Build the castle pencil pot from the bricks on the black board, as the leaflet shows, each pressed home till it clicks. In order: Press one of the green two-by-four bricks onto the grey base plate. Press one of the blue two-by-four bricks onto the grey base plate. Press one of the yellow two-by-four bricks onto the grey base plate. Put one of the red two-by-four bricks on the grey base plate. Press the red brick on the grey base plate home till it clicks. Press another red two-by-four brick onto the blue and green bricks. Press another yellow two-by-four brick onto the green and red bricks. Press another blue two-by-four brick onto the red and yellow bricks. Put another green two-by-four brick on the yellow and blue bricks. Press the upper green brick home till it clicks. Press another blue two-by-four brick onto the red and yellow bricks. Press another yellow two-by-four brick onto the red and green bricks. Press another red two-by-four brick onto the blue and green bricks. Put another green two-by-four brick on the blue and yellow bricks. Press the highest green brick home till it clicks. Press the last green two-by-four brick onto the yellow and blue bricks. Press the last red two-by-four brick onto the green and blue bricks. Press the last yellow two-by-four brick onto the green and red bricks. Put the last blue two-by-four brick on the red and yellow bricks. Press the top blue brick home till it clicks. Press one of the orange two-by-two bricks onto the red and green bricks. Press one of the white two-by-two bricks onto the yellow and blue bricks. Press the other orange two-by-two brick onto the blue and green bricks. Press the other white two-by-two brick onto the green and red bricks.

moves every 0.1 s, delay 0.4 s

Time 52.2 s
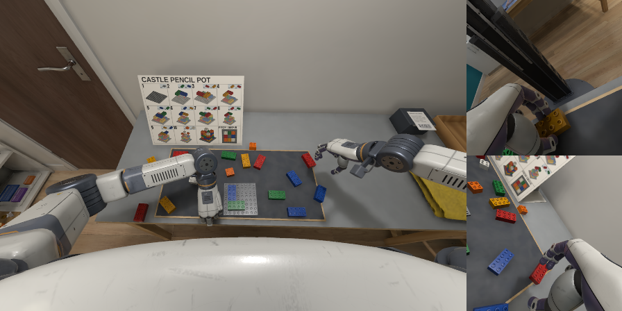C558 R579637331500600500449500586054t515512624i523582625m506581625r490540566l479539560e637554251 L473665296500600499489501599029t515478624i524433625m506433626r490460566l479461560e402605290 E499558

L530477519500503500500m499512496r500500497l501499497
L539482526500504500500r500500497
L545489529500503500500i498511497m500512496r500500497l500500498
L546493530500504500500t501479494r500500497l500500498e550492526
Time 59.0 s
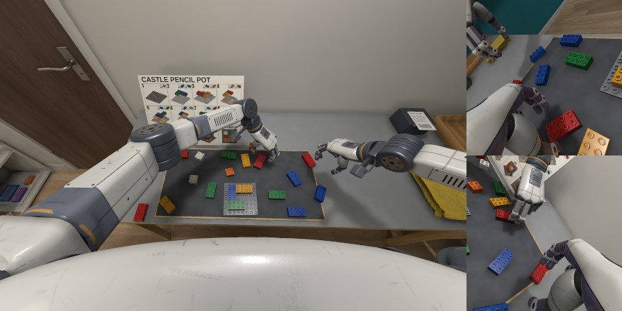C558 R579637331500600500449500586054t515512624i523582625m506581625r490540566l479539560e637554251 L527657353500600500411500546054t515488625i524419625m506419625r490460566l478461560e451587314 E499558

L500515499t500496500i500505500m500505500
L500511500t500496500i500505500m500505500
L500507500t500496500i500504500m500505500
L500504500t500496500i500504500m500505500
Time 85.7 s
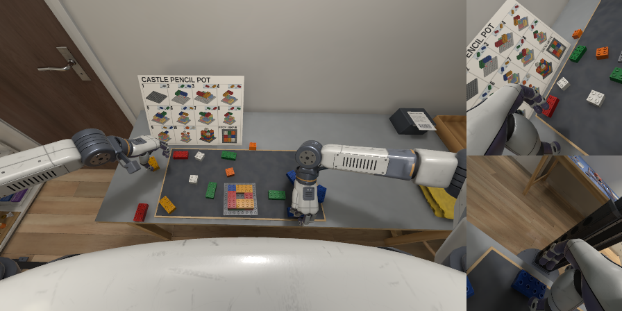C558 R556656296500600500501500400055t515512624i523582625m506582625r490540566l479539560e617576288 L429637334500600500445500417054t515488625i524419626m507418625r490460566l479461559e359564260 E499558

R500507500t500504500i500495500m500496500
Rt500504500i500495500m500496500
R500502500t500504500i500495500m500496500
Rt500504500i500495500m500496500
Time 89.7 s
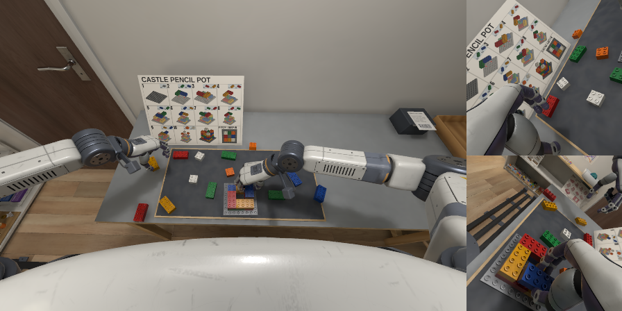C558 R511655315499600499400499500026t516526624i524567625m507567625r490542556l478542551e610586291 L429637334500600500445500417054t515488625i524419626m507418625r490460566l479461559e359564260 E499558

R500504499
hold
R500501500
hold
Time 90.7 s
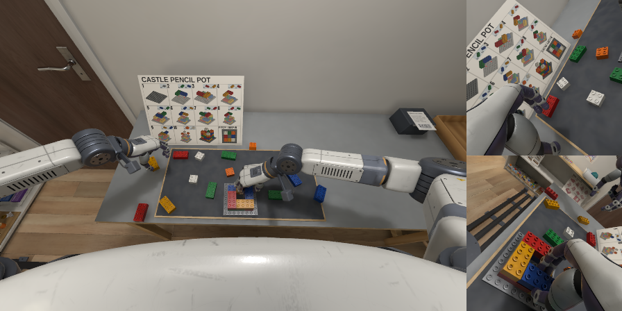C558 R511658314499600498400499500026t516526624i524567625m507567625r490542556l478542551e609588290 L429637335500600500445500417054t515488625i524419626m507418625r490460566l479461559e359564260 E499558

R501515500
hold
hold
hold
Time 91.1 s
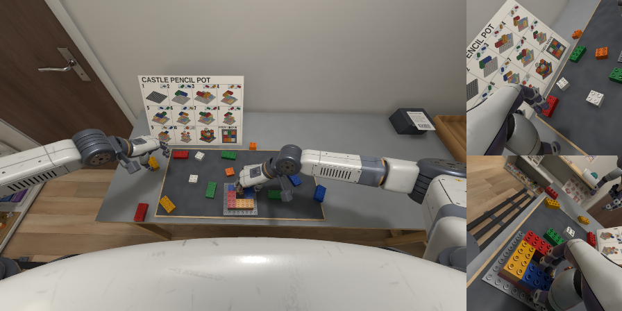C558 R511659315498600499400498500025t516525624i524565625m507565624r490543556l478542551e609588291 L429637335500600500445500417054t515488625i524419626m507418625r490460566l479461559e359564261 E499558

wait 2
R502507500t502523493i499489497m499491497
R502501500t500501500i500499500m500499500
R501500500t500498500i500502500m500502500
R501500500t500496500i500504500m500504500
Rt500491500i500510500m500510500r500499502l500499501
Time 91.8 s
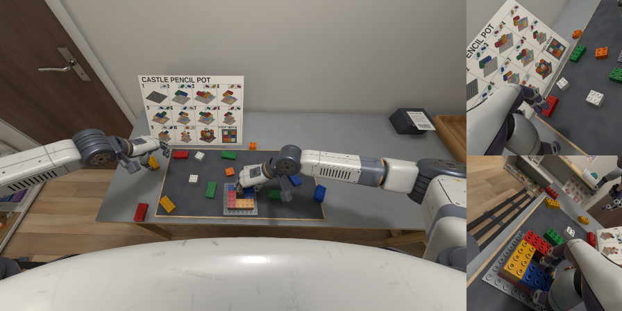C558 R511659315498600499400498500025t516525624i524565625m507565624r490543556l478542551e608589291 L429637335500600500445500417054t515488625i524419626m507418625r490460566l479461559e359564261 E499558

R501497499t500487500i499516500m500516501r500498504l500498504
R501489500500502500500t499492500i500511500m500511501r500499503l500499503
R502480501500505500500r500499506l501499506
R508481500500514499500m499500500l501499504
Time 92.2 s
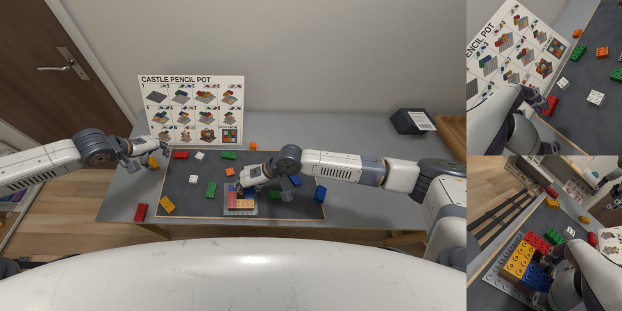C558 R511659314499600498400499500031t516522624i524568625m507568624r490543556l478542551e609588290 L429637334500600500445500417054t515488625i524419626m507418625r490460566l479461559e359564260 E499558

R514487499500524499500t500501500r500499505l501499504
R520494498500531499500r500500502
R522496499501533500500r500500502
R524498499501534500500r500500501
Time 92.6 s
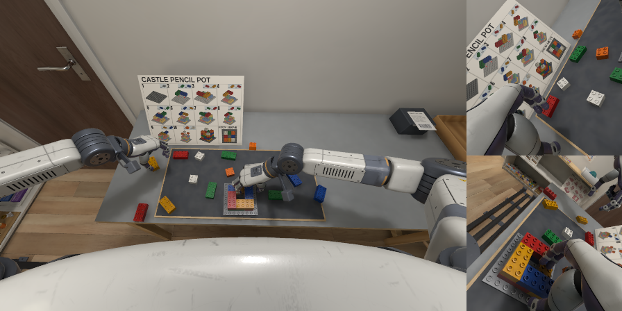C558 R511655314499600498400499503056t515511624i524582625m507582625r490541561l478540556e610587290 L429637334500600500445500417054t515488625i524419626m507418625r490460566l479461559e359564260 E499558

R524499499500534500500
R525501499500534499500
R524502498500534499500
R524503498500534499500
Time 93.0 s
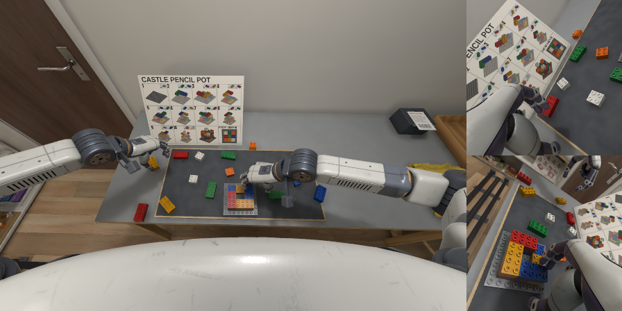C558 R518651314499600498407500538055t515512624i524582625m506581625r490540566l479539560e617587280 L429637335500600500445500417054t515488625i524419626m507418625r490460566l479461559e359564260 E499558

R524504499500534499500e502508480
R524505499500534499500e500509483
R523506499501533499500e497511485
R521508499501532499500e494515487
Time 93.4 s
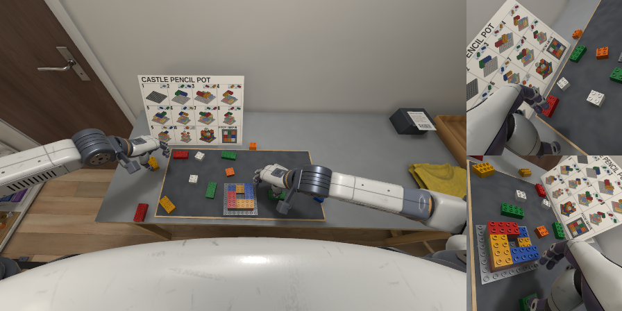C558 R527651313499600499433500574055t515512624i524582625m506581625r490540566l479539560e621589268 L429637335500600500445500417054t515488625i524419626m507418625r490460566l479461559e359564260 E499558

R517510499500528499500
R512511499500522500500
R507510499500515500500
R503507499
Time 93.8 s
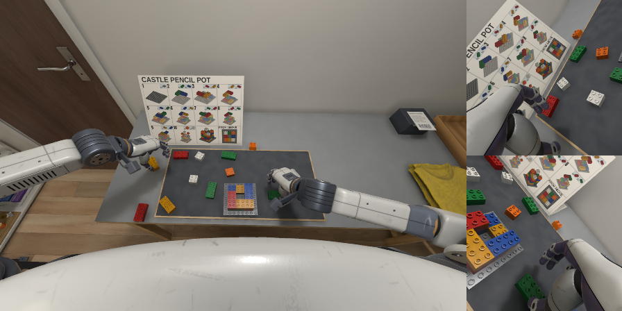C558 R537653313499600499472500596055t515512624i524582625m506581625r490540566l479539560e622593261 L429637334500600500445500417054t515488625i524419626m507418625r490460566l479461559e359564260 E499558

R501503500
R500501500500500499500
R500500500
hold
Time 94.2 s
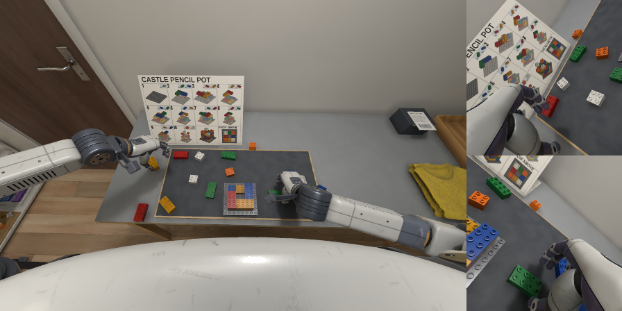C558 R542656313499600500502500600055t515512624i524582625m506581625r490540566l479539560e619598257 L429637334500600500445500417054t515488625i524419626m507418625r490460566l479461559e359564260 E499558

hold
R500508500t500505500i500495500m500495500
R499515501499500500500
R499518501t500505500i500495500m500495500
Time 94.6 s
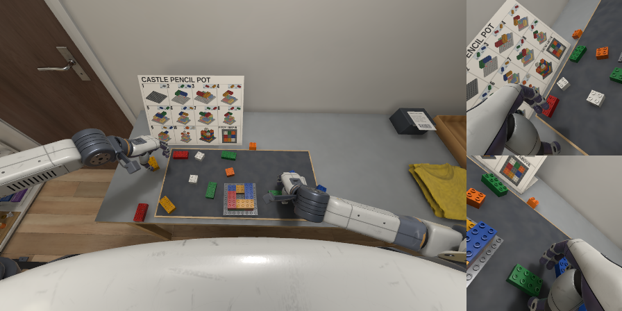C558 R542657313500600500504500600055t515512624i524582625m506581625r490540566l479539560e619599257 L429637335500600500445500417054t515488625i524419626m507418625r490460566l479461559e359564260 E499558

R499515500t500504500i500495500m500495500
R500511499t500503500i500495500m500495500
R500507499t500503500i500495500m500495500
R500503500t500503500i500496500m500495500
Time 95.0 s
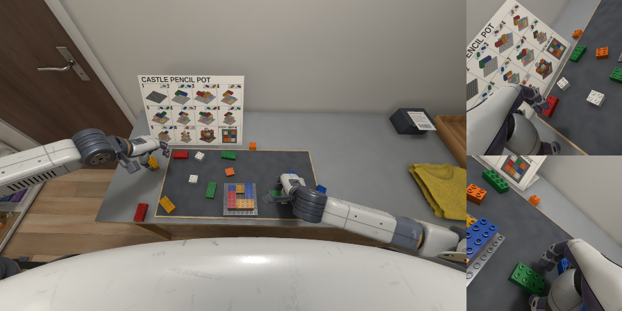C558 R542661313500600500504500600046t515516624i524577625m506577625r490540566l479539560e618599257 L429637335500600500445500417054t515488625i524419626m507418625r490460566l479461559e359564260 E499558

R500502501t500504500i500495500m500495500
Rt500504500i500496500m500495500
R500500500t500504500i500496500m500495500
Rt500499500i500495500m501500500
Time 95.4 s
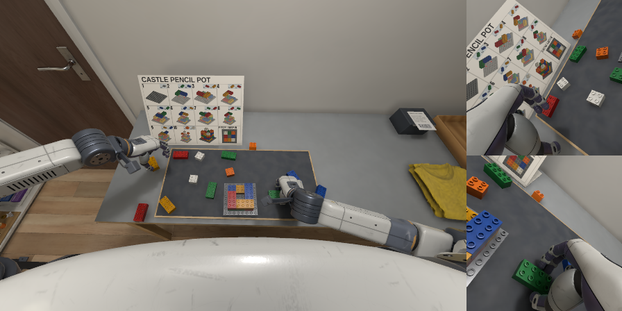C558 R542665313500600499504501600036t515520624i524571625m506571625r490540566l479539560e617601256 L429637335500600500445500417054t515488625i524419626m507418625r490460566l479461559e359564260 E499558

Rt500504499i499498499m500498499
Rt501514497i499496498m500494497r500500497l500501498
R500499500t502523494i498493497m499490496l501500497
R500493500t502523494i499490498r500500497l501500497
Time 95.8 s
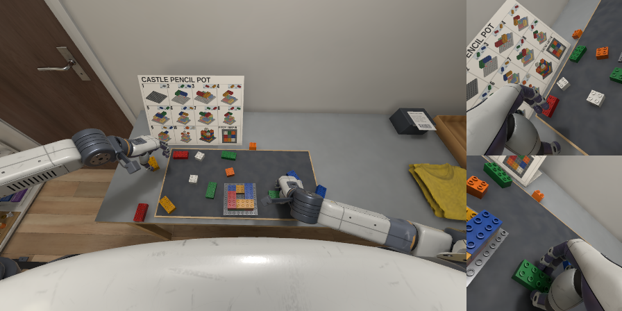C558 R542665313500600499504501600029t515522624i524567625m506566626r490540566l479539560e617601256 L429637334500600500445500417054t515488625i524419626m507418625r490460566l479461559e359564260 E499558

R499485501m500489496r500500497l501501497
R493475502i499489497m500489496r500500497l501500497
R483470503500499500500r500500497l500500498e493504514
R468471504r500501497l500500498e479517521
